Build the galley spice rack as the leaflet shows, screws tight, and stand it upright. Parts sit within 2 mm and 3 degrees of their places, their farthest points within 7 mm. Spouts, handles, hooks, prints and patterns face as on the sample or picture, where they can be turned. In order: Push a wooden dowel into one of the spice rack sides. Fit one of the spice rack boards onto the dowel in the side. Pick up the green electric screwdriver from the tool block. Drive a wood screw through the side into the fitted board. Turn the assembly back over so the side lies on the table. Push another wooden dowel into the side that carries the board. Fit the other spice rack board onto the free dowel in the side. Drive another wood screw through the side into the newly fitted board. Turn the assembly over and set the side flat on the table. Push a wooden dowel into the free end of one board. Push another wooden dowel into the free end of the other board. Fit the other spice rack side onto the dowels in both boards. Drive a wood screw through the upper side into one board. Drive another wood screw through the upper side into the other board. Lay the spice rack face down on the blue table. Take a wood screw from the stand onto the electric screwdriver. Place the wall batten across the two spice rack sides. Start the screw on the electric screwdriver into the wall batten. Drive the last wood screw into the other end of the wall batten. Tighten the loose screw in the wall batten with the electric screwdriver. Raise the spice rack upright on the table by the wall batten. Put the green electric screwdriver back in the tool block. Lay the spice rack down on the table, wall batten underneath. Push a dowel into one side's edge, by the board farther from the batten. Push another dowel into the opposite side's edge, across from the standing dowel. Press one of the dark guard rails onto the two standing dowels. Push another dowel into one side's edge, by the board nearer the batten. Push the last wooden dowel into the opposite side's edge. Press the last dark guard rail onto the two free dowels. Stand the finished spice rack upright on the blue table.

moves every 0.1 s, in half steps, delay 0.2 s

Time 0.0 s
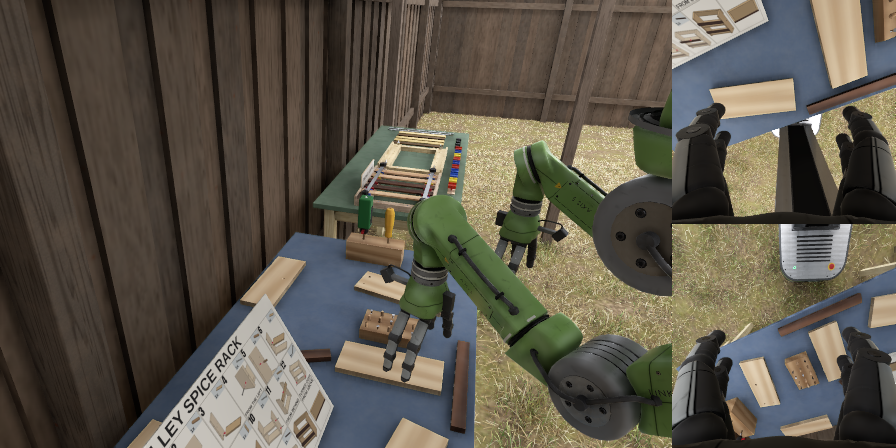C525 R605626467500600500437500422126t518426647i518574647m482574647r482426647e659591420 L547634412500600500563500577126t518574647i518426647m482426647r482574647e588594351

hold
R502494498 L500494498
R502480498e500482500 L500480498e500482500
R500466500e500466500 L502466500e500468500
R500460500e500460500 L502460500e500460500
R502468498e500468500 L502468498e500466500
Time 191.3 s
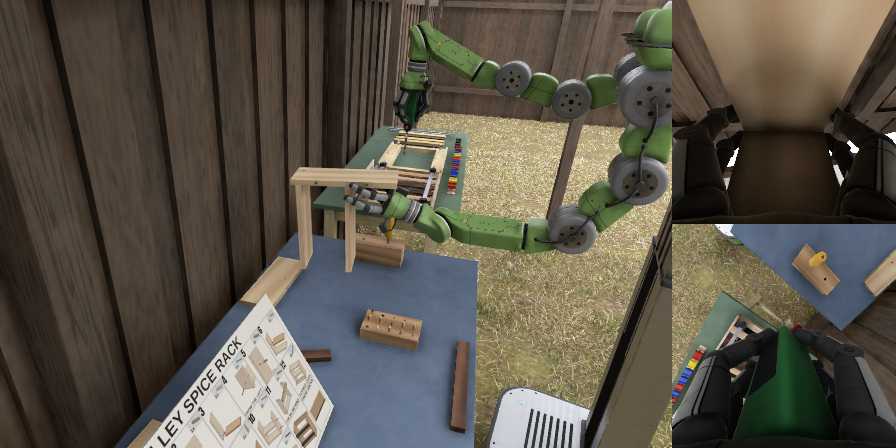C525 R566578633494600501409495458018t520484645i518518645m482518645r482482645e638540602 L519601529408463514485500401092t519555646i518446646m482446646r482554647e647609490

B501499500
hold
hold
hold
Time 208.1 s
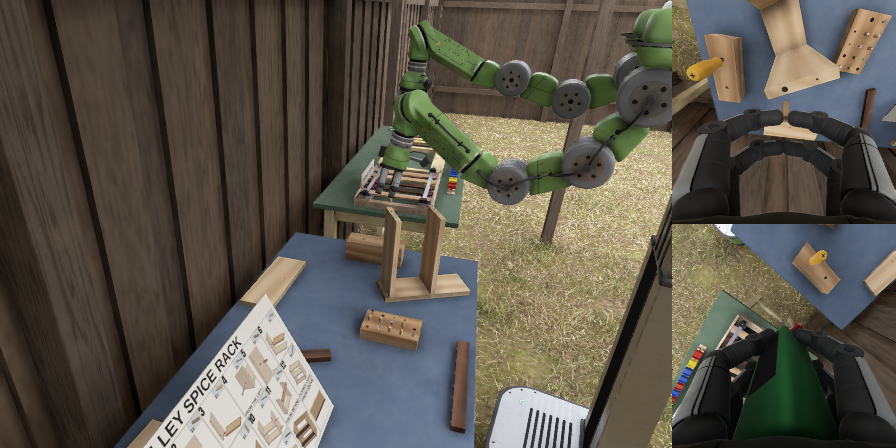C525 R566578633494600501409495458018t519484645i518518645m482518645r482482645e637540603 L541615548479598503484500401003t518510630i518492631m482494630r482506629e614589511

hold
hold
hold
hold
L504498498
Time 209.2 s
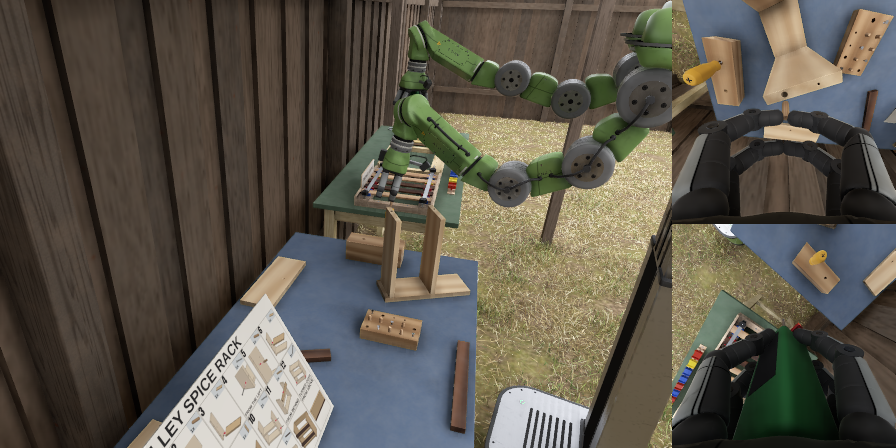C525 R566578633494600501409495458018t519484645i518518645m482518645r482482645e637540603 L541618548479598503484500401003t518510630i518492631m482494630r482506629e615590511

L506506500
hold
hold
hold
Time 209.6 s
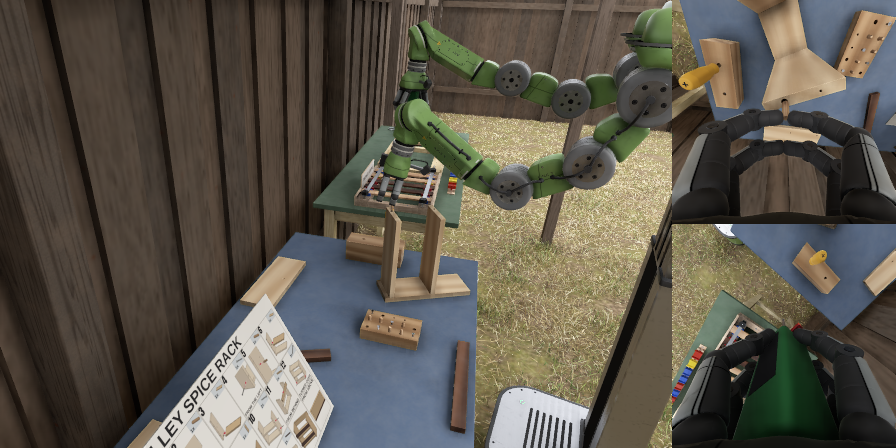C525 R566578633494600501409495458018t519484645i518518645m482518645r482482645e637540603 L542620548479598503484500401003t518510630i518492631m482494630r482506629e616592510

L502500498
hold
L504504498
L504506500
L504506500
L502504500
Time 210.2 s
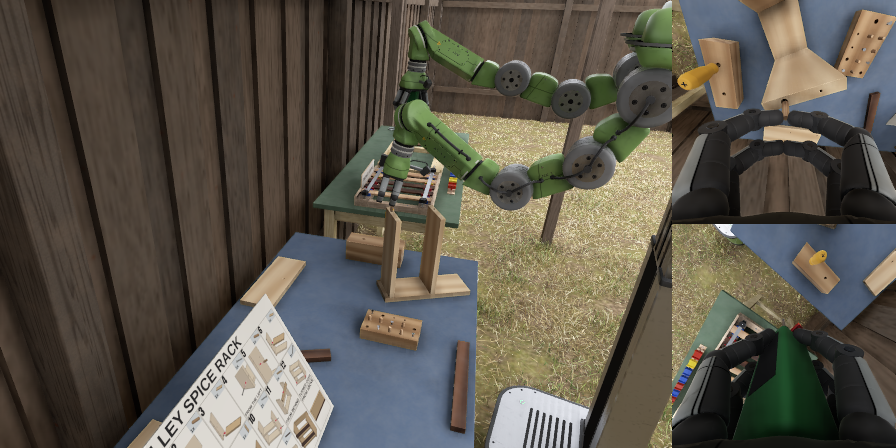C525 R566578633494600501409495458018t519484645i518518645m482518645r482482645e637540603 L542621548479598503484500401003t518510630i518492631m482494630r482506629e616592510

hold
L504500498
hold
Lt500497499r500497498
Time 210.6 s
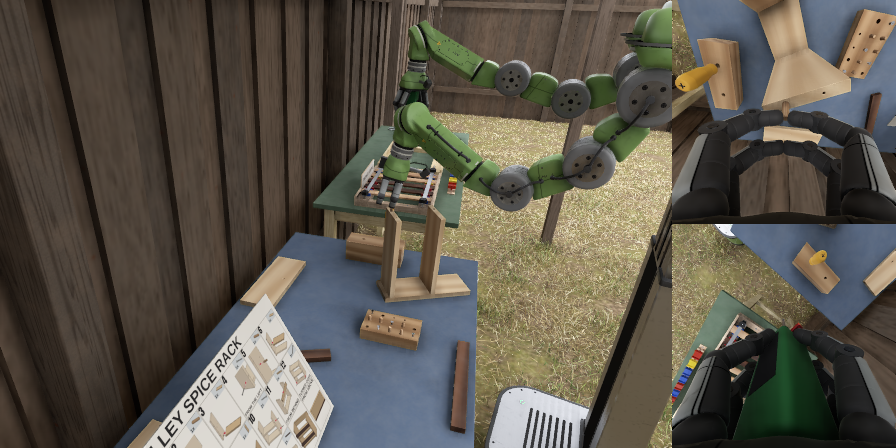C525 R566578633494600501409495458018t519484645i518518645m482518645r482482645e637540603 L542622548479598503483500401003t518510630i518492631m482494630r482506629e616592510

Lt500498499i500504497m500503498
Lt500499500i500502500m500501500r500499500
Lt500501500i500499500m500499500r500501500
L506498496i500499500
L504498496500500500500t500502500i500498500m500498500r500502500
Lt500503500i500498500m500497500r500502500
L502494498t500505500i500494500m500493500r500507500
L504488498t500503500i500494499m500493500
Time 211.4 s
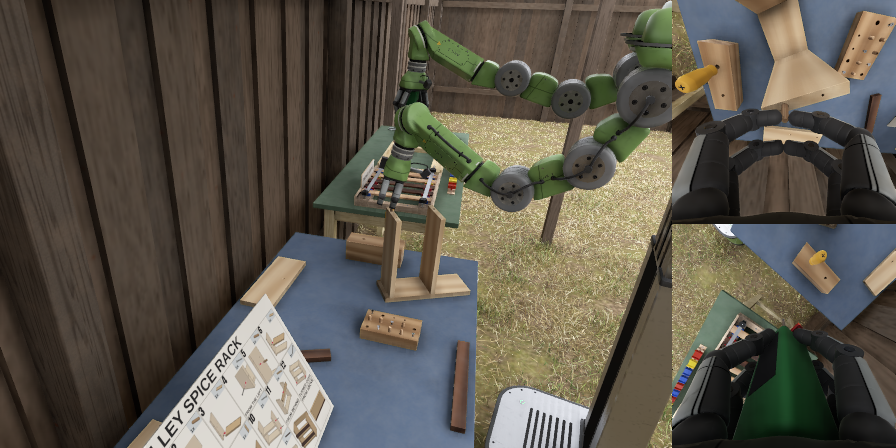C525 R566578633494600501409495458018t519484645i518518645m482518645r482482645e637540603 L542622548480598503484500401006t518512630i518490631m482492630r482508630e617593510

L504480498i500496499r500506500
L506476500
L506478500
L504484500
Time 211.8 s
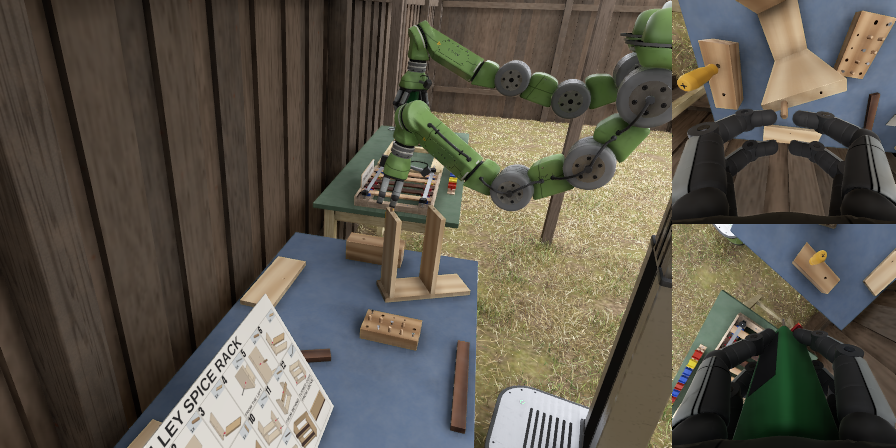C525 R566578633494600501409495458018t519484645i518518645m482518645r482482645e637540603 L542620547479598503484500401015t518516630i518484630m482486630r482514630e616592510

hold
hold
hold
L504498498t500494500i500505500m500504500r500496500
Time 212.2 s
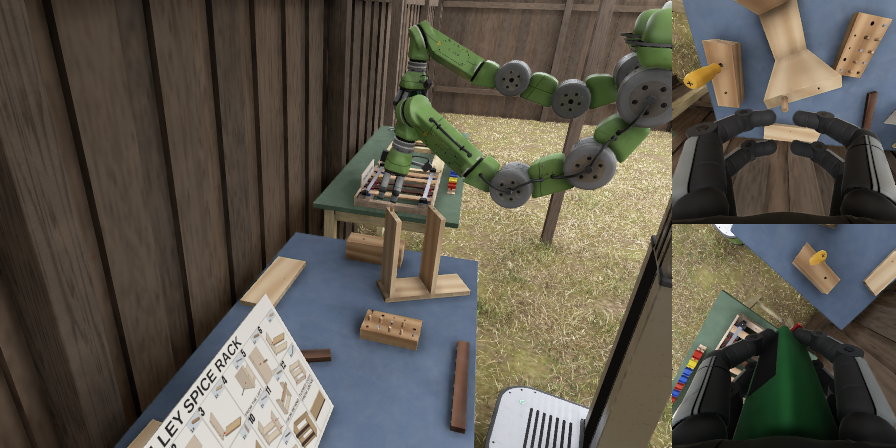C525 R566578633494600501409495458018t519484645i518518645m482518645r482482645e637540603 L542617548479598503484500401016t518516630i518484630m482485630r482515630e616591511

hold
L504500498m500504500r500496500
Lt500496500i500505500m500504500r500496500
L502502498i500505500m500504500r500496500
L502504498t500497500m500504500r500496500
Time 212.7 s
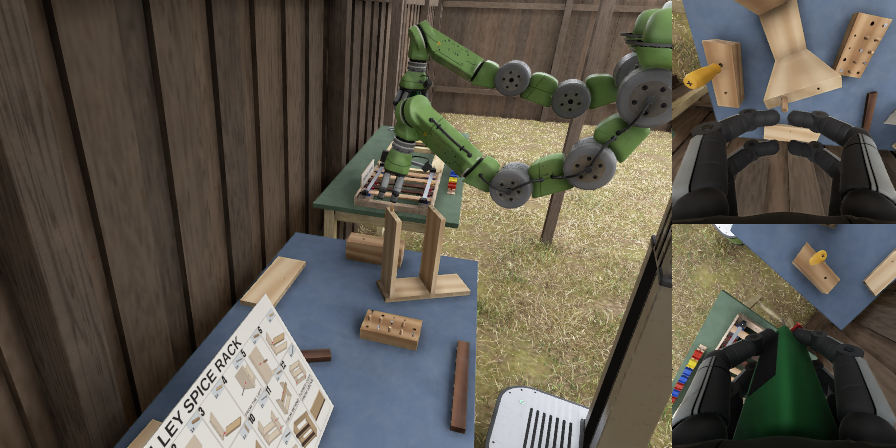C525 R566578633494600501409495458018t519484645i518518645m482518645r482482645e637540603 L543618547479598503484500401006t518510630i518488630m482488630r482512630e616591511

L504510498t500496500i500505500m500504500r500496500
L504520498m500504500r500496500
L504530498t500498498i500504497m500504498r500496498
L504534498t500495496i500510494m500509495r500491495
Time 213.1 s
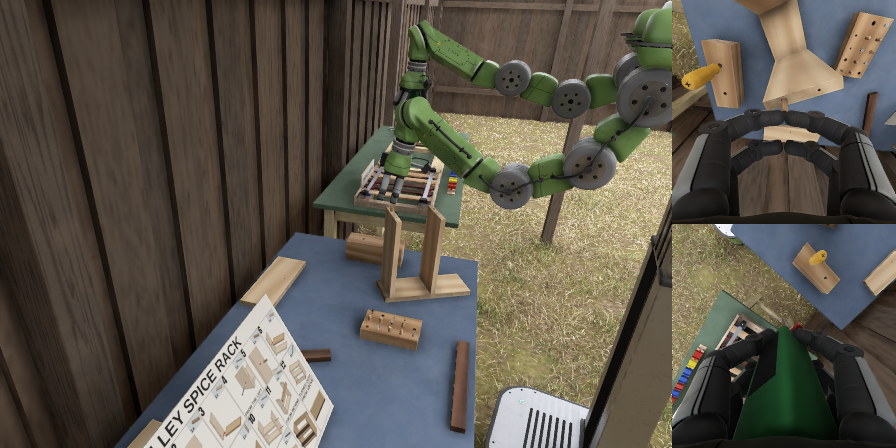C525 R566578633494600501409495458018t519484645i518518645m482518645r482482645e637540603 L542619547479598503484500401000t518507631i518493631m482492630r482508630e616591510

L504536500t500486490i500522484m500521484r500479484
L502536500500500498500t500479484i500530473m500530472r500470472
L502536498t500478483i500532471m500531470r500469470
L504532498
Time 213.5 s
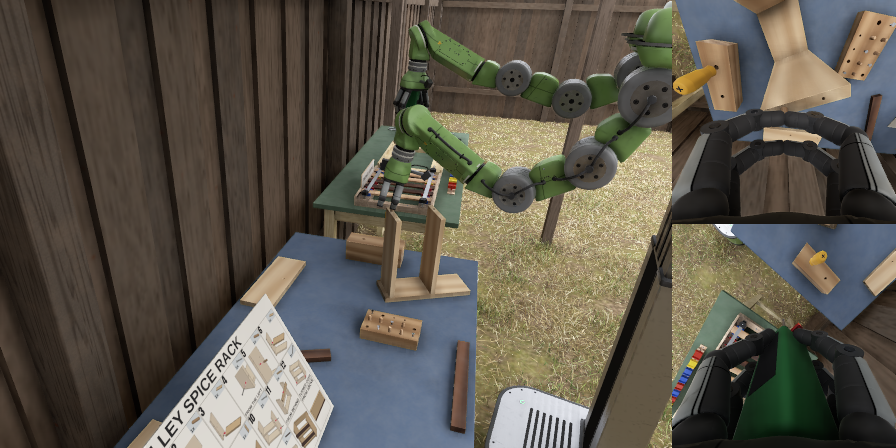C525 R566578633494600501409495458018t519484645i518518645m482518645r482482645e637540603 L543624547479598503484500401000t518506628i518494629m482494630r482506630e617594510

L504534498t501480485i500531474m500530471r500470472
L502538498
L504540498
hold
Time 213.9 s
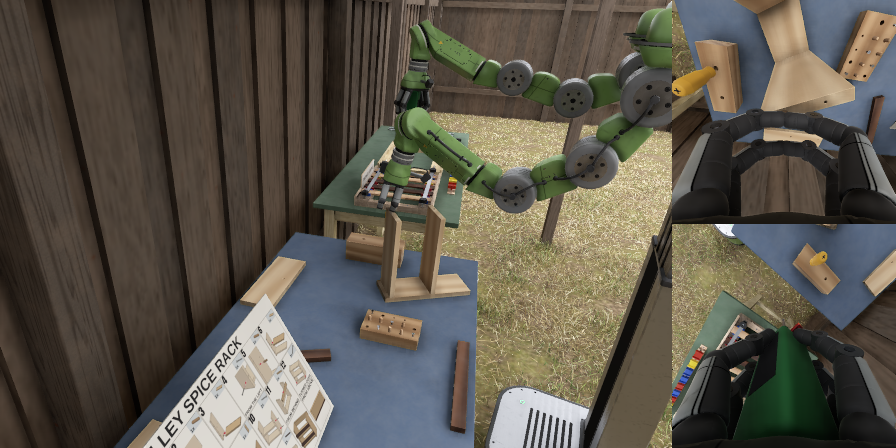C525 R567578633494600501409495458018t519484645i518518645m482518645r482482645e637540603 L543625548479598504483500401000t518505627i518495627m482495629r482505629e617594510

hold
L504500496t500482488i500528479m500527475r500473475
L501466492500496500500t500493496i500514491m500514488r500486488
L482460477504482504500t500507501i500495500m500496499r500505499
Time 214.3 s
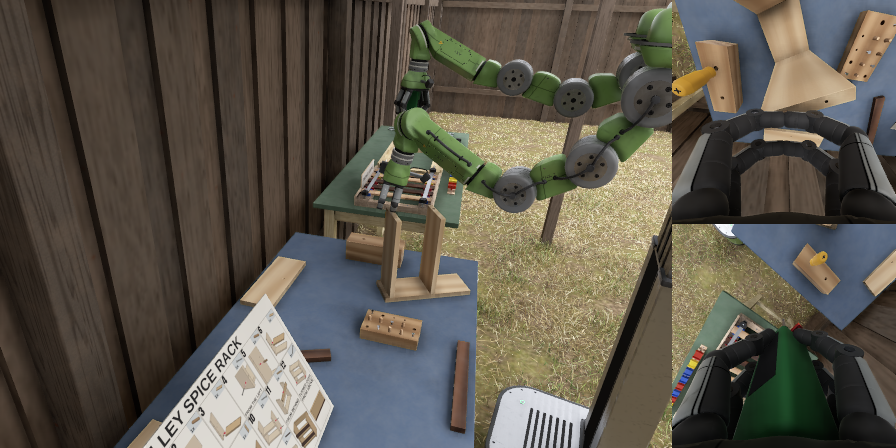C525 R567578633494600501409495458018t519484645i518518645m482518645r482482645e637540603 L543625548480598504483500401000t519505627i518495627m482495629r482505629e617593510

L468478454506466506500t500512503i500488502m500488502r500512502
L468514426506458504500
L473540406504458502500t500507502
L484562399502460498500i500496501
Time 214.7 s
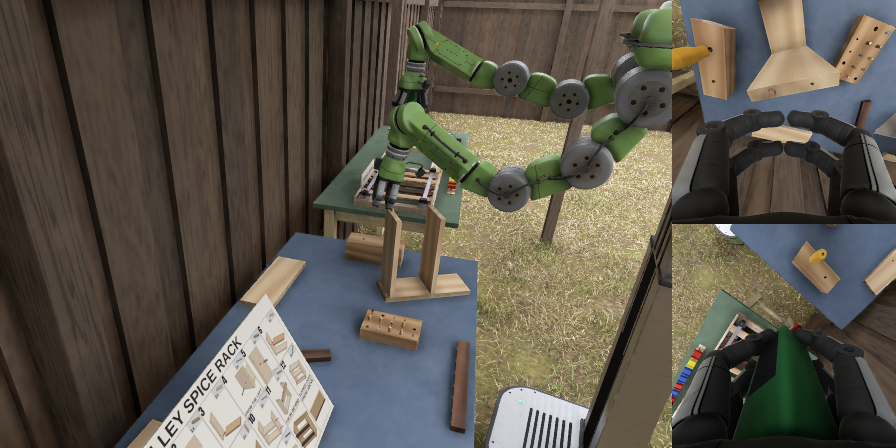C525 R565579634494600501409495458018t519484645i518518645m482518645r482482645e637540603 L538621543479598503496502400002t519510629i518492628m482492628r482508628e615592509

L496574400498462498500
L509582403496464498500
L519582404496466498500
L529578406498468498500
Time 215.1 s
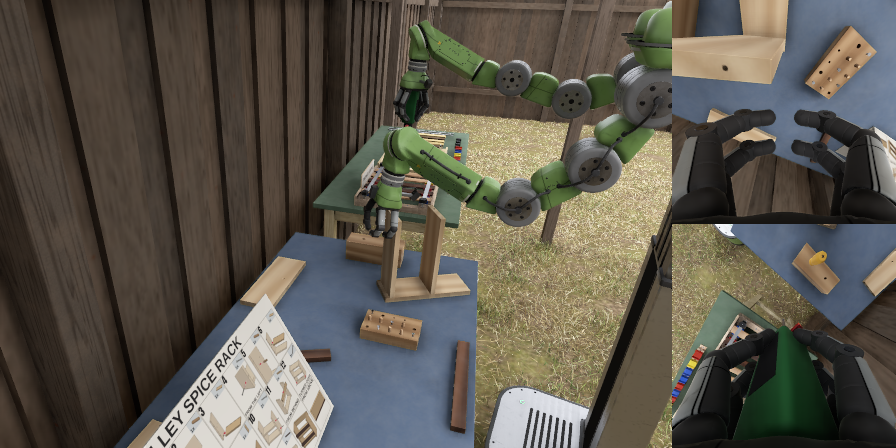C525 R566578633494600501409495458018t519484645i518518645m482518645r482482645e637540603 L534635520480598497529503404018t519517631i518484630m482483631r482517631e616597500

L535576405498468500500
L539576407496470500500
L539574409496470500500
L534568419498472500500
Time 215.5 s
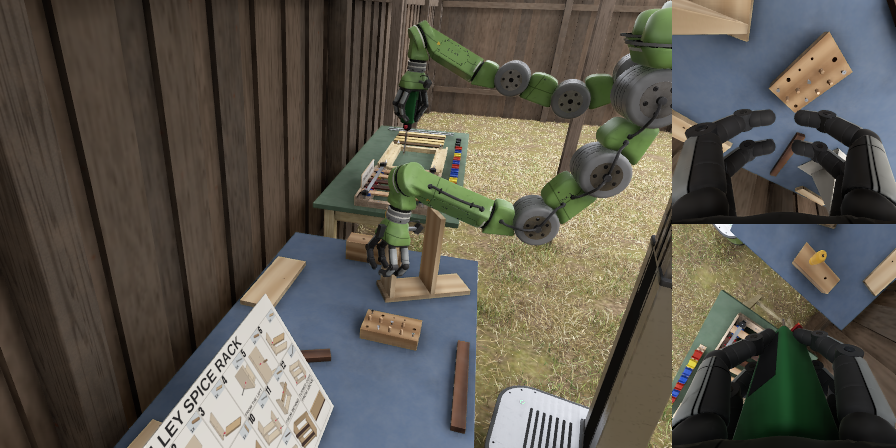C525 R566578633494600501409495458018t519484645i518518645m482518645r482482645e637540603 L540652500483598491551501414018t519517631i518483630m482483631r482517631e624605491

L531562431498474500500
L524556448498476500500
L519550462498478500500
L512542479498484500500
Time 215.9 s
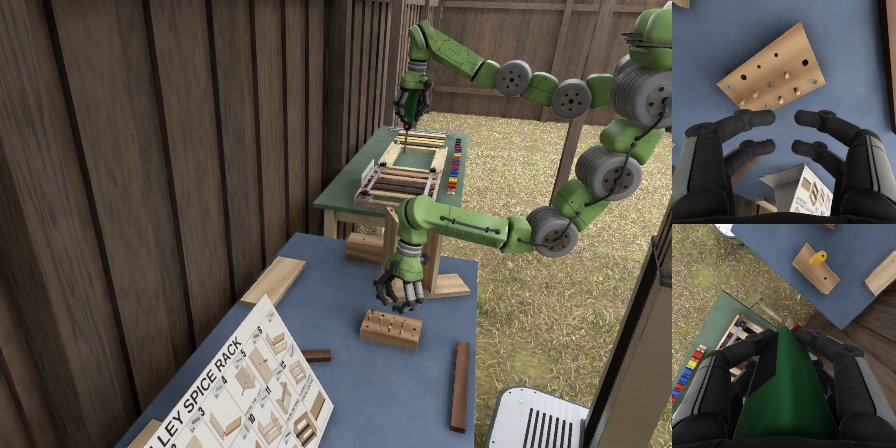C525 R566578633494600501409495458018t519484645i518518645m482518645r482482645e637540603 L546665485485598487565500424018t519517631i518483630m482483631r482517631e632609486

L507532491
L502516498500498502500
L502504500
hold
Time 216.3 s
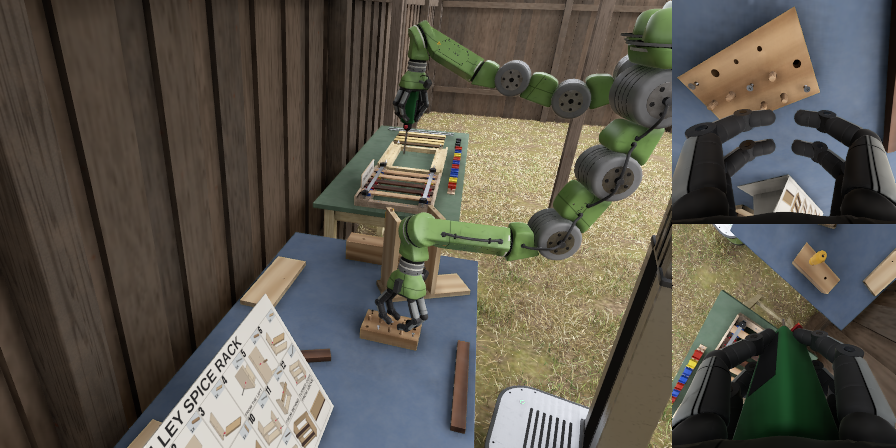C525 R566578633494600501409495458018t519484645i518518645m482518645r482482645e637540603 L548676480487598485574499432018t519517631i518483630m482483631r482517631e634610485

hold
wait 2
L502498502
hold
hold
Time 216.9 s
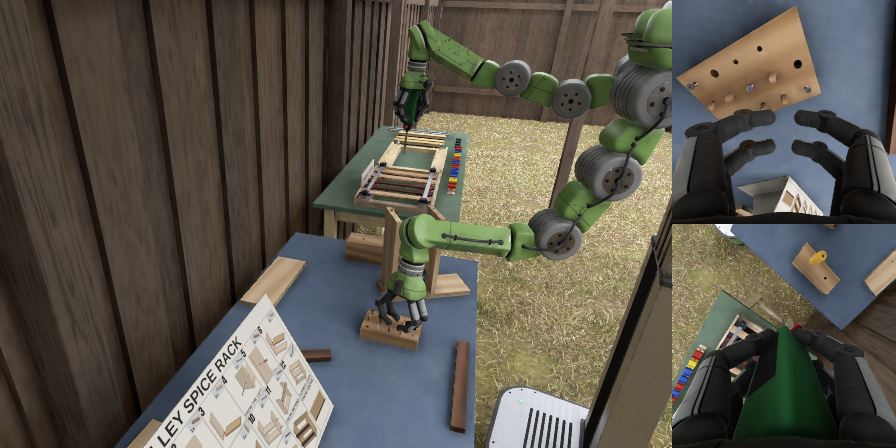C525 R566578633494600501409495458018t519484645i518518645m482518645r482482645e637540603 L548676480486598485574500432018t519517631i518483630m482483631r482517631e634611485

hold
L502510500
L502522500
L502528500
L502526502
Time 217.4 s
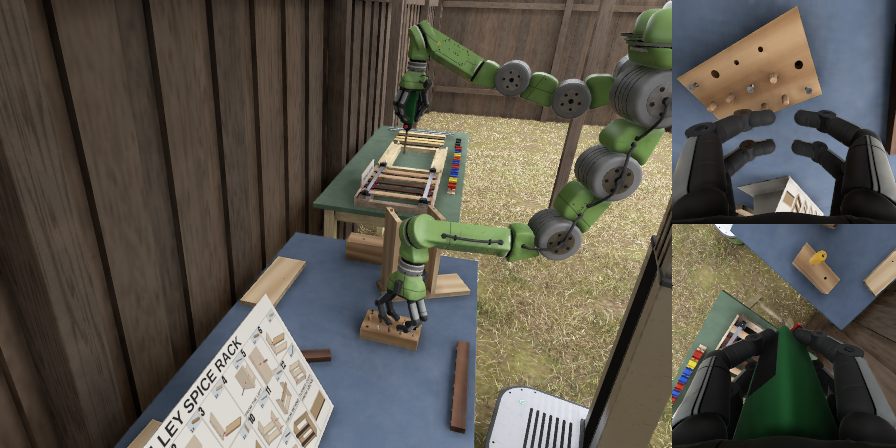C525 R566578633494600501409495458018t519484645i518518645m482518645r482482645e637540603 L548676480486598485574500432018t519517631i518483630m482483631r482517631e634611485

L504520500
L502512500
L502506500
hold
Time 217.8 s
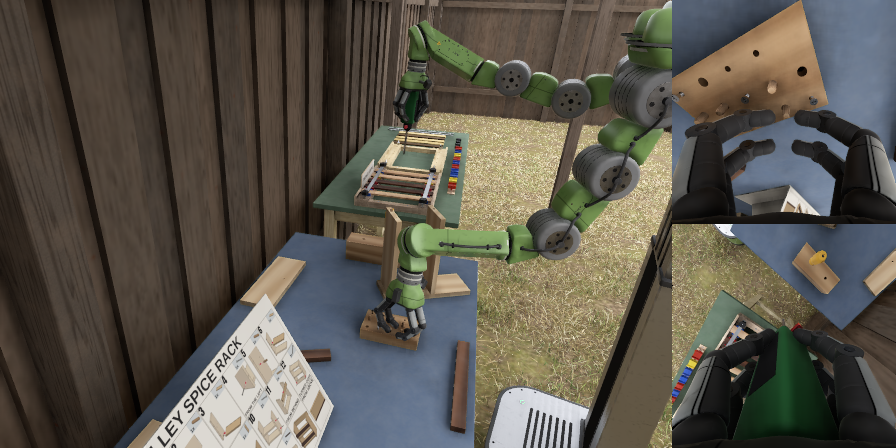C525 R566578633494600501409495458018t519484645i518518645m482518645r482482645e637540603 L548682480486598485574500432018t519517631i518483630m482483631r482517631e633610485

L504498500
hold
Lt500496500i500503500m500503500r500497500
Lt500494500i500505500m500505500r500495500
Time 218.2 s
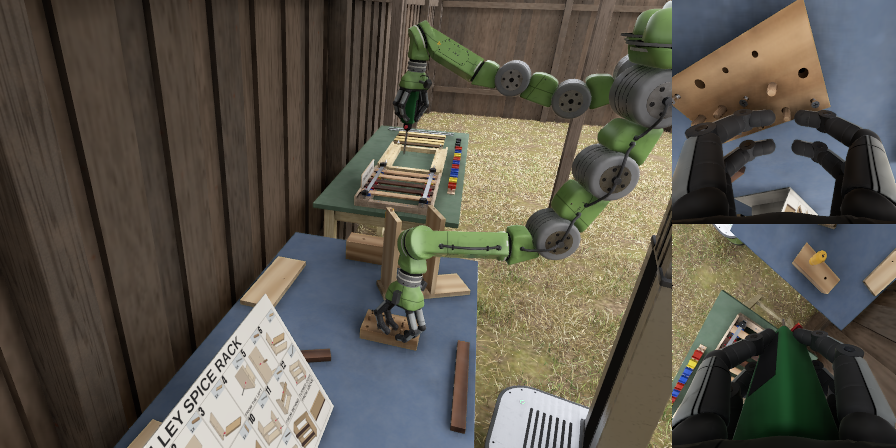C525 R566578633494600501409495458018t519484645i518518645m482518645r482482645e637540603 L548683480486598485574500432018t519517631i518483630m482483631r482517631e633610485

Lm500506500r500495500
Lt500496500i500505500m500506500r500495500
Lt500497500i500505500m500506500r500495500
Lt500497500i500505500m500506500r500495500
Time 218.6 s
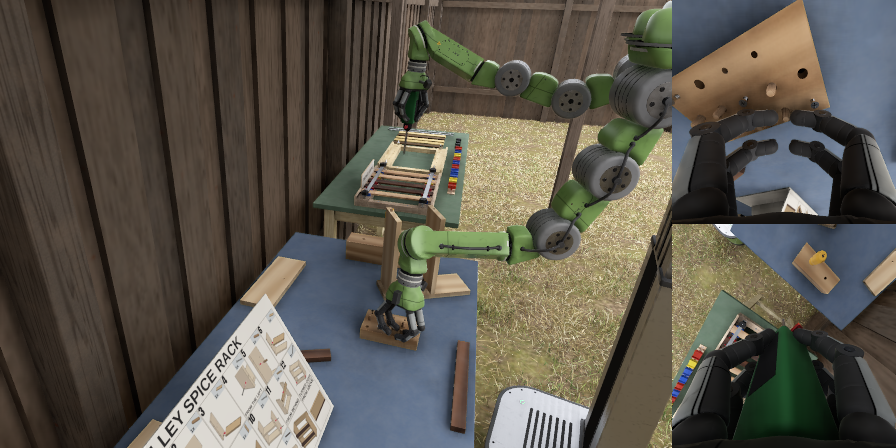C525 R566578633494600501409495458018t519484645i518518645m482518645r482482645e637540603 L548683480486598485574500432009t519512631i518487630m482487631r482513631e633610485

Lt500501500i500500499m500506500r500495500
Lt500500499i500501499m500501499r500499499
Lt500498497i500504497m500503497r500497497
Lt500495497i500507497m500505495r500495496
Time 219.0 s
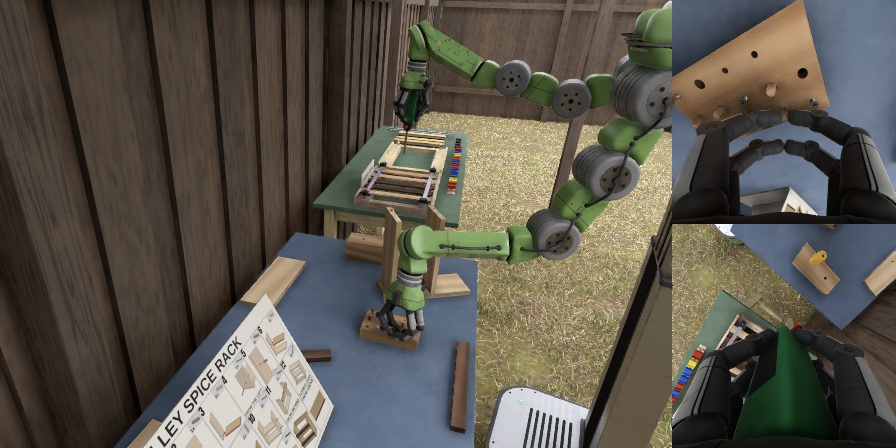C525 R566578633494600501409495458018t519484645i518518645m482518645r482482645e637540603 L548683480486598485574500432005t519511631i518490631m482493631r482508631e633610485

hold
hold
Lm500505498r500495498
Li500506497
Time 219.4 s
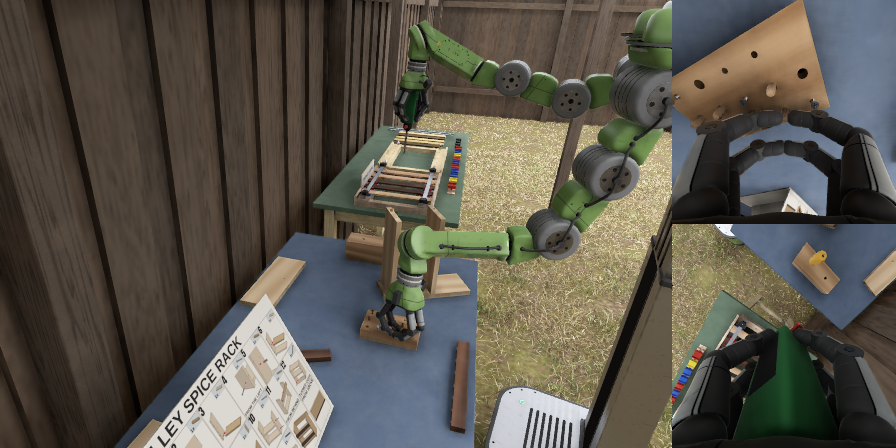C525 R566578633494600501409495458018t519484645i518518645m482518645r482482645e637540603 L548683480486598485574500432003t519510630i518491630m482494629r482507629e633610485

L502496500
L502492500
L502488500
L504486500
L504484500
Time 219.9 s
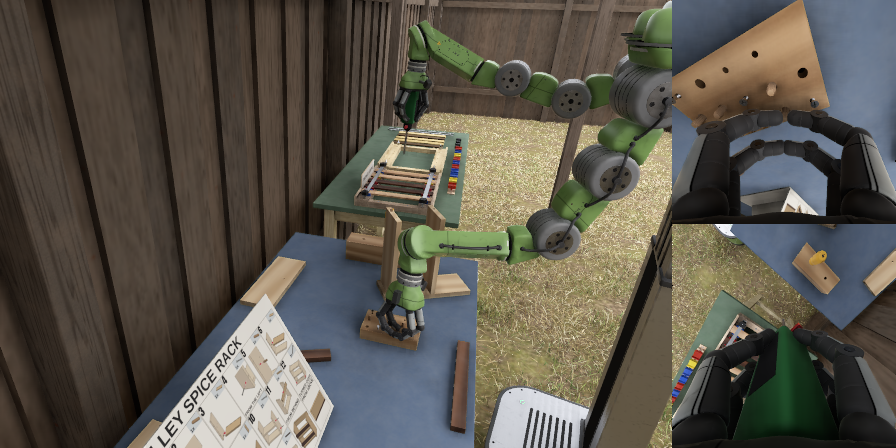C525 R566578633494600501409495458018t519484645i518518645m482518645r482482645e637540603 L548683480486598485574500432003t519510630i518491630m482495630r482507630e633610485

L502482500
L502482500
L504482500
L504486500
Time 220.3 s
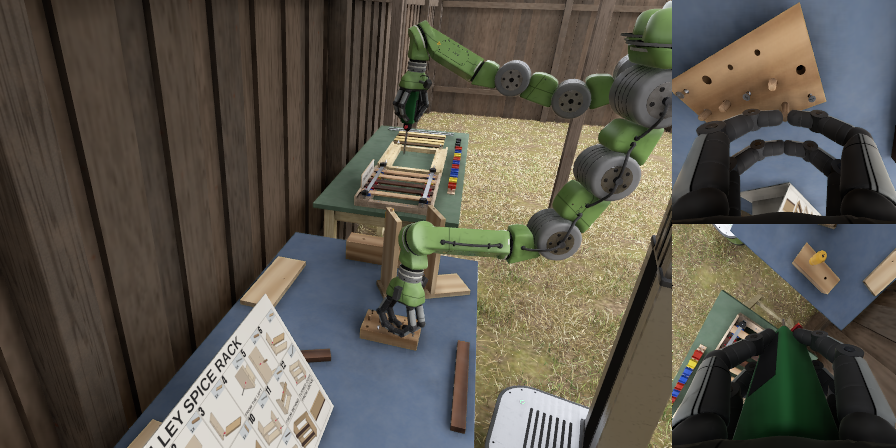C525 R566578633494600501409495458018t519484645i518518645m482518645r482482645e637540603 L548680480486598485574500432003t519510630i518491630m482495630r482507630e634611485

hold
hold
L502494500
L502476500500502500500
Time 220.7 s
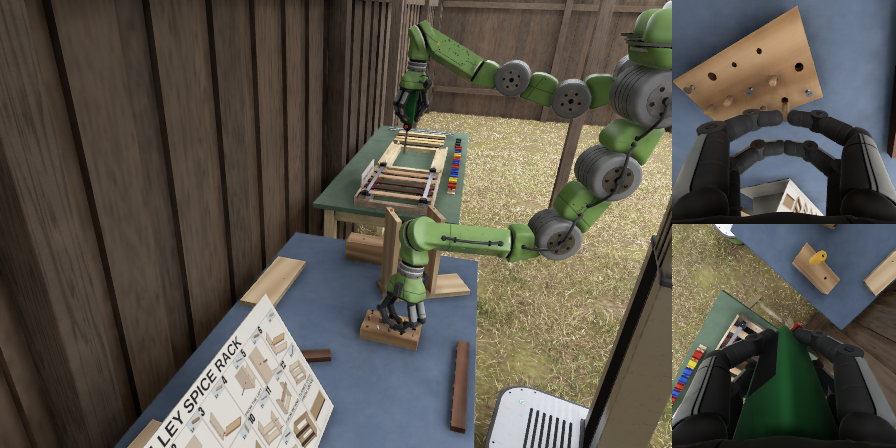C525 R566578633494600501409495458018t519484645i518518645m482518645r482482645e637540603 L548678480486598485574500432003t519510630i518491630m482495630r482507630e634611485

L502456504500506500500
L501436514498516502500m500504498r500496498
L502422530498526500500
L502406548498534500500
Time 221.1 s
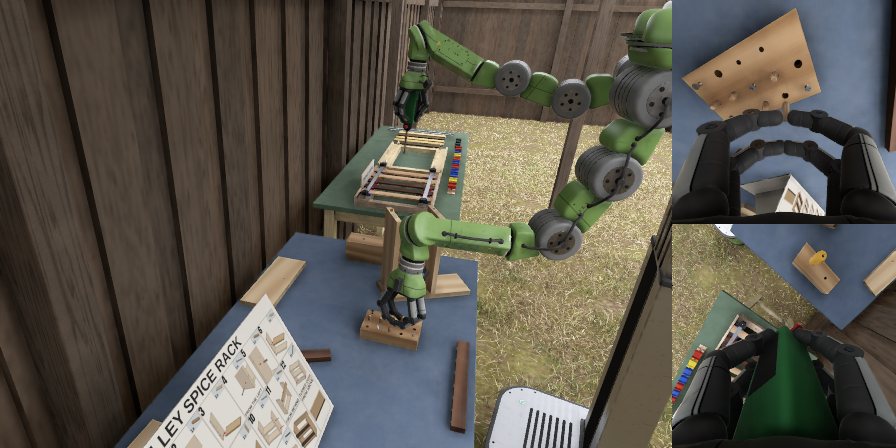C525 R566578633494600501409495458018t519484645i518518645m482518645r482482645e637540603 L548674480486598485573500432003t519510630i518491630m482495630r482507630e634611485

L503398562498538500500t500497499i500505498
L503392570496540498500
L508390572496540496500
L510390575496542498500
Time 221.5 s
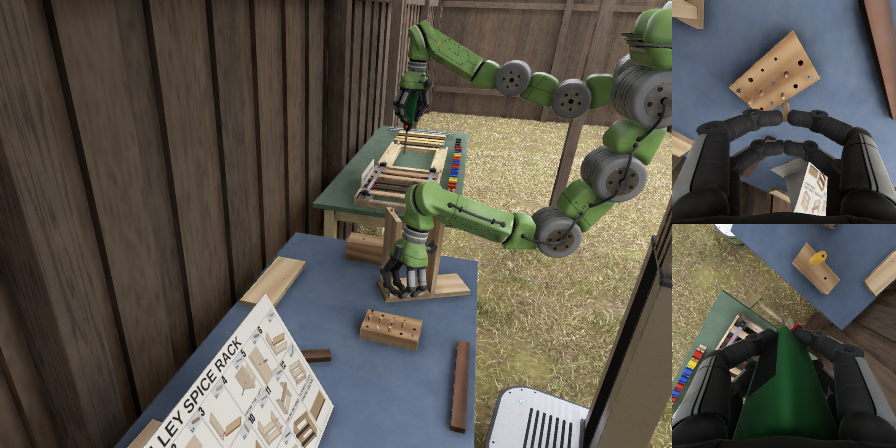C525 R566578633494600501409495458018t519484645i518518645m482518645r482482645e637540603 L548657488482597487558500418003t519510630i518491630m482494630r482507630e635610487

L514396579496546500500
L523406589494546500500
L532418598494546502500
L540434607496544504500
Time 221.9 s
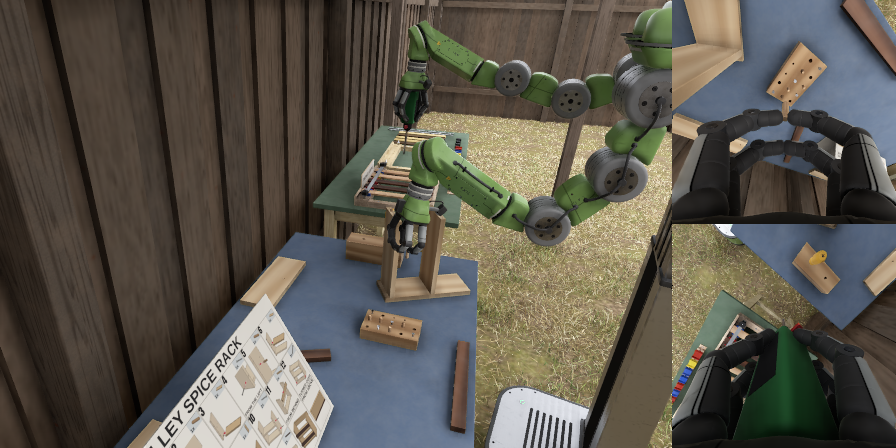C525 R566578633494600501409495458018t519484645i518518645m482518645r482482645e637540603 L549632505478597490526496404003t519510631i518491630m482494630r482507630e631605492

L547446611498542506500
L553458610502540506500
L556468606506538504500
L558476596508534499500
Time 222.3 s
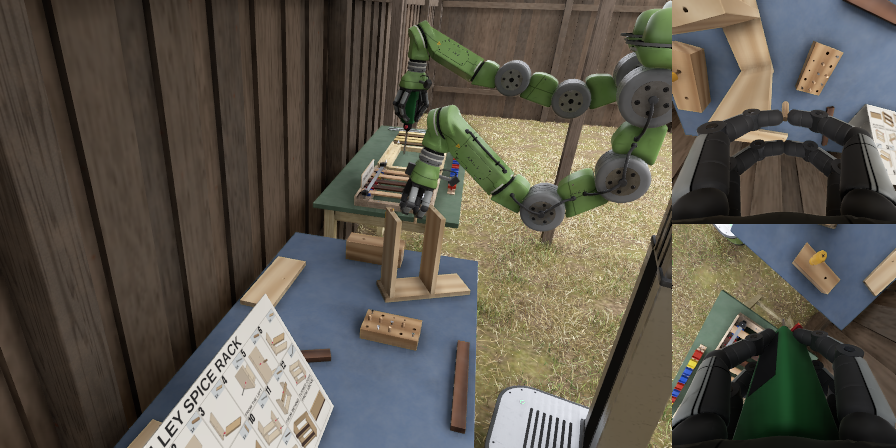C525 R566578633494600501409495458018t519484645i518518645m482518645r482482645e637540603 L557618527472596495495493400003t519510631i518491630m482494630r482507630e632599500

L555484584506530496500
L545494567503528490500
L536504547503526484500
L522518526501518486500
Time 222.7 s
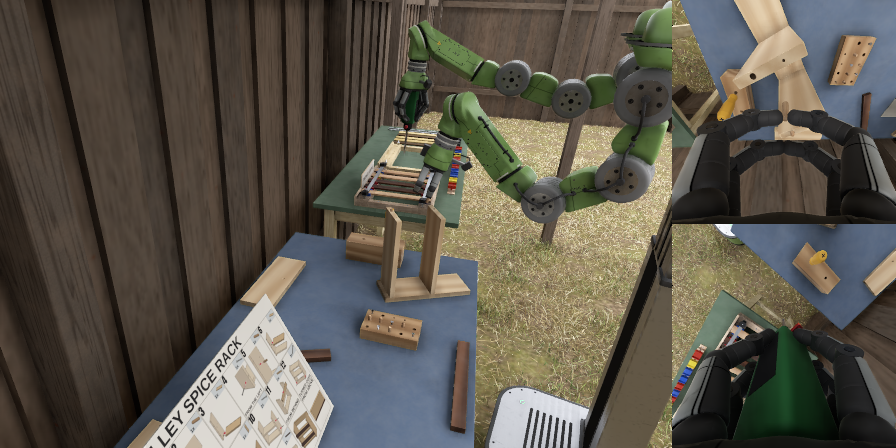C525 R566578633494600501409495458018t519484645i518518645m482518645r482482645e637540603 L567613546471596504473496404003t519510631i518491631m482494630r482507630e635597506

L509524507
L504516500500502498500
hold
L502498498502500500500
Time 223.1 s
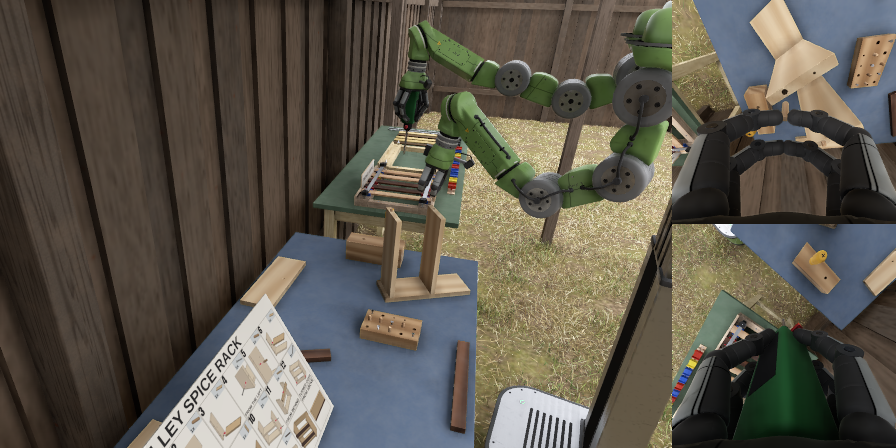C525 R566578633494600501409495458018t519484645i518518645m482518645r482482645e637540603 L573615556480598508458499409003t519510631i518491631m482494630r482507630e635596508

hold
hold
hold
hold
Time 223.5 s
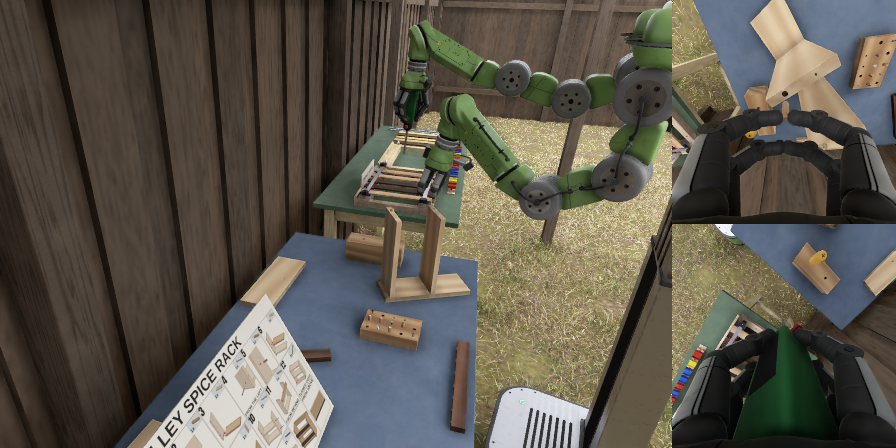C525 R566578633494600501409495458018t519484645i518518645m482518645r482482645e637540603 L573617556481598509458500409003t519510631i518491631m482494630r482507630e635597508

L504498496
hold
L502498496
hold
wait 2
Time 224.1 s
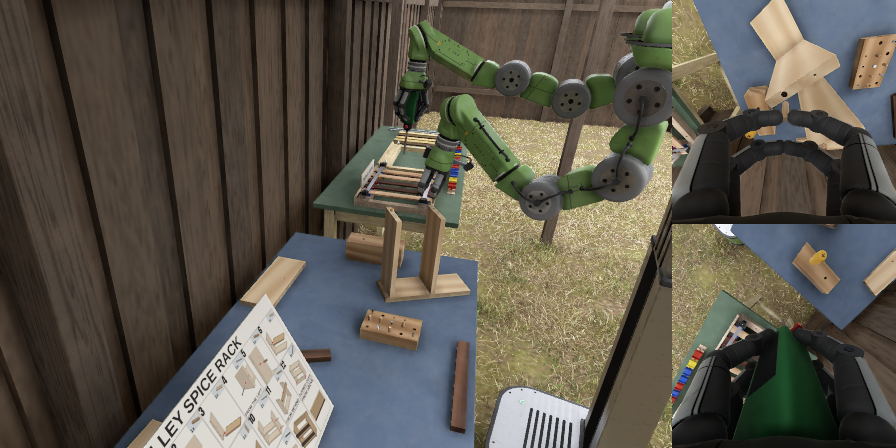C525 R566578633494600501409495458018t519484645i518518645m482518645r482482645e637540603 L573617555481598509458500409003t519510631i518491631m482494630r482507630e635597507

L506506498
L508514497
L508516499
L506512500
Re496500502 L504506500e502498500
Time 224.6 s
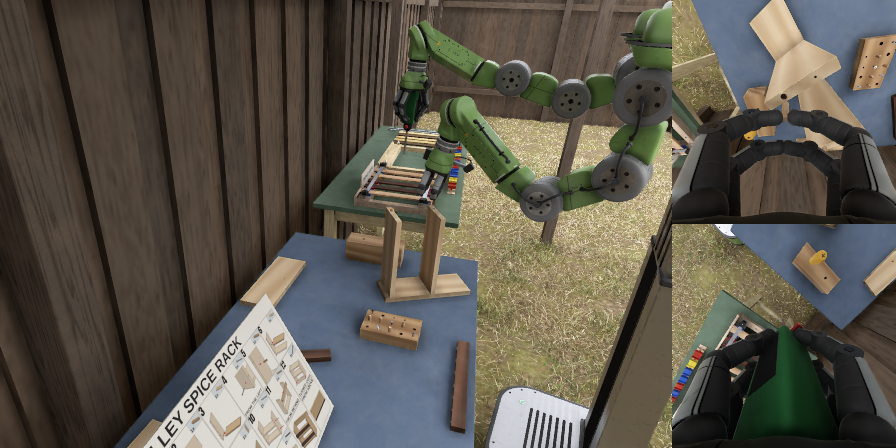C525 R566578633494600501409495458018t519484645i518518645m482518645r482482645e637540603 L573618555481598509458500409003t519510631i518491631m482494630r482507630e636598507

hold
hold
hold
L502500496
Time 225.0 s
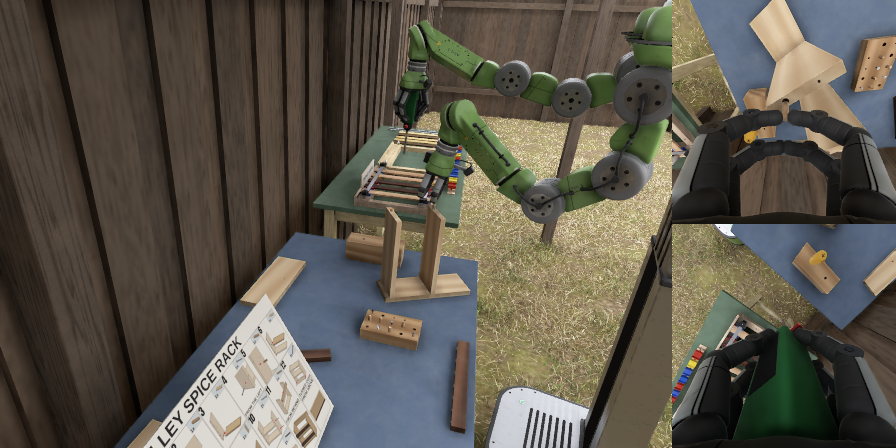C525 R566578633494600501409495458018t519484645i518518645m482518645r482482645e637540603 L574620556481598509458500409003t519510631i518491631m482494630r482507630e636598506

L502502496
L504504498
L504506498
L502506498
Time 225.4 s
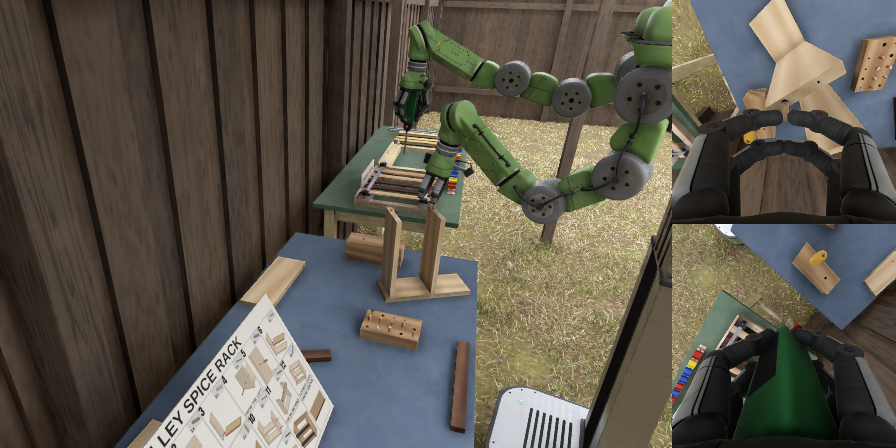C525 R566578633494600501409495458018t519484645i518518645m482518645r482482645e637540603 L574621555481598509458500409003t519510631i518491631m482494630r482507630e637599506

L502504498
hold
L502502498
hold
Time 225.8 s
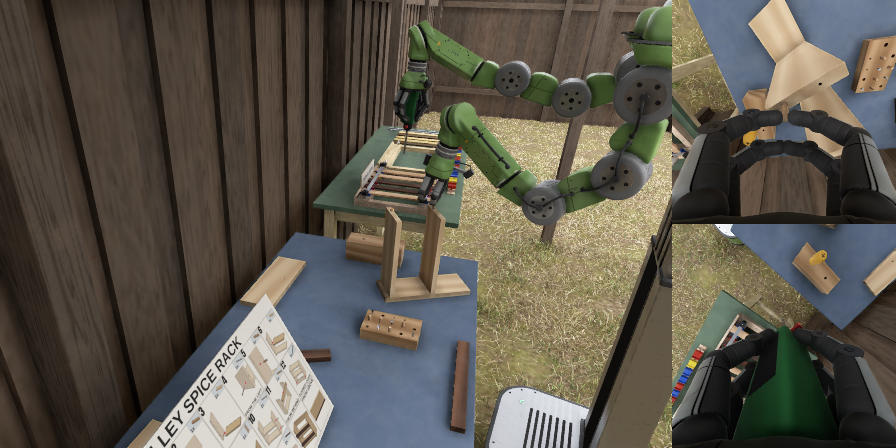C525 R566578633494600501409495458018t519484645i518518645m482518645r482482645e637540603 L574622555481598509458500409003t519510631i518491630m482494630r482507630e637600506

hold
L504500498t500498499i500504498m500503499r500497499
Lt500499499i500502499m500501499r500499499
L504498496t500501500i500499500m500499500r500501500
Lt500501500m500499500r500501500
Lt500502500i500498500m500498500r500502500
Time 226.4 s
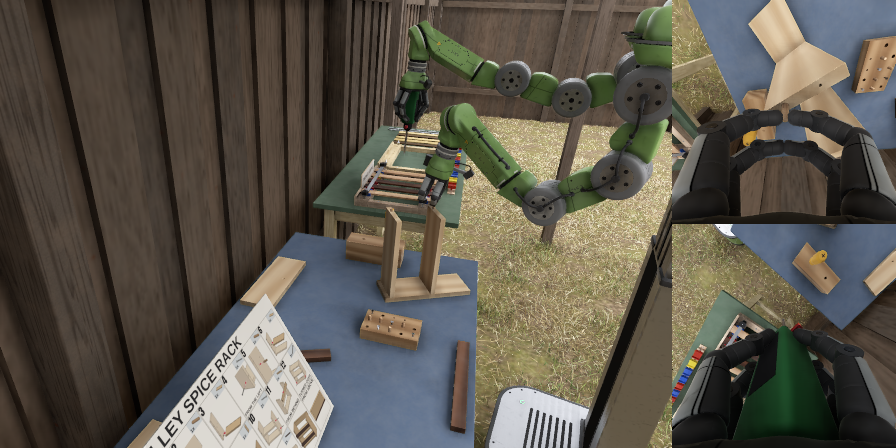C525 R566578633494600501409495458018t519484645i518518645m482518645r482482645e637540603 L574622555481598509458500409003t519510631i518491630m482494630r482507630e637600506

L502496498t500503500i500498500m500497500r500503500
L504488498t500505500i500495500m500493500r500506500
L504480498t500503500i500495500m500493500r500506500
L504476498m500494500
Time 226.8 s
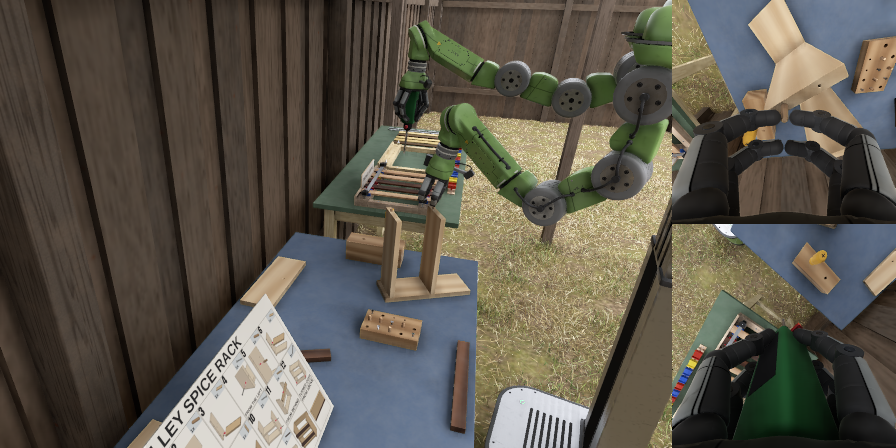C525 R566578633494600501409495458018t519484645i518518645m482518645r482482645e637540603 L574622555481598509458500409009t519513631i518488631m482492630r482509630e637600506

L504476498i500499500
L502484498498500500500
L502492498
hold
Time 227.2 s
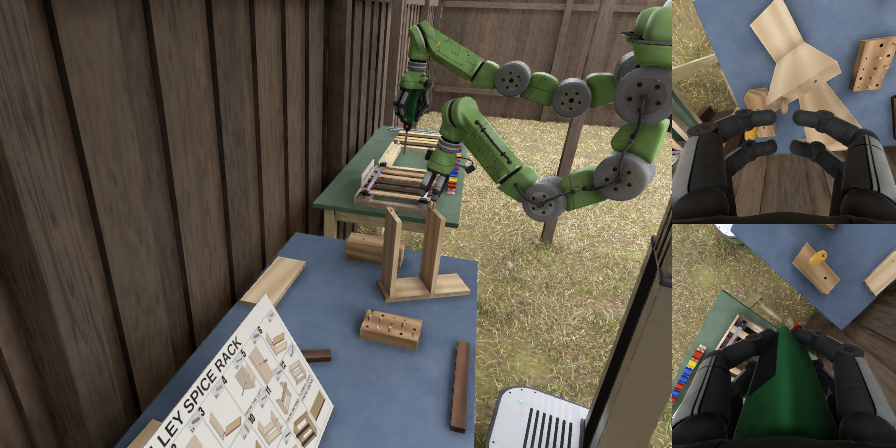C525 R566578633494600501409495458018t519484645i518518645m482518645r482482645e637540603 L574618555481598509458500409015t519516631i518484631m482485630r482515630e637597506

hold
Lt499494500i500505500m500505500r500496500
hold
L504500498i500505500r500496500
Lt500496500i500505500m500505500r500496500
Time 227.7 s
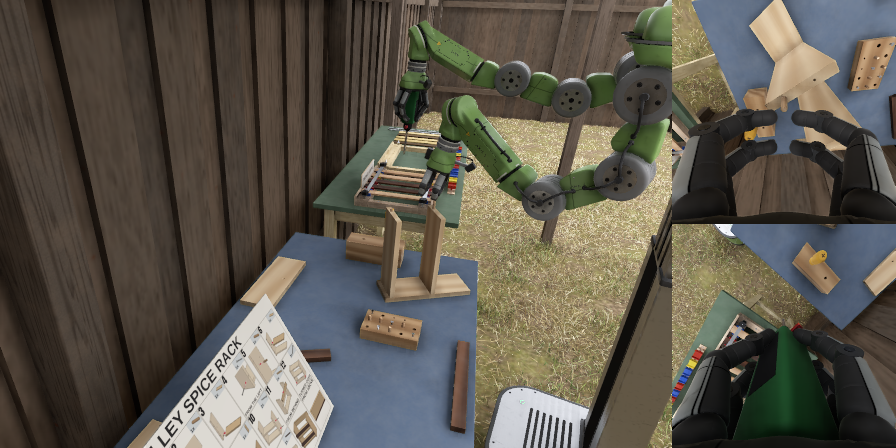C525 R566578633494600501409495458018t519484645i518518645m482518645r482482645e637540603 L574617555481598508458499409010t519513631i518487631m482486630r482513630e636597507

L502504498t500497500i500505500m500505500r500496500
L502506498t500497500i500505500m500505500r500496500
L502514498t500496500i500504500m500505500r500496500
L502522498502500500500t500500499i500501499m500501499r500499500
